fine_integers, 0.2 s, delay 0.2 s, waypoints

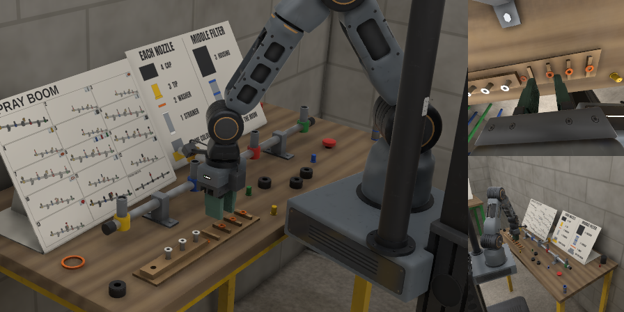R 271 290 59, 0 0 -100, 22 -98 0, 29. Base. Camera -771 1222 798, 67 -62 -41, -66 -75 5
27100,29001,5912,31210,3509,-4,2879,0,0,0

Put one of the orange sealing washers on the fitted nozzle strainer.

26849,28465,4268,31107,3736,-2,2879,-2,0,0
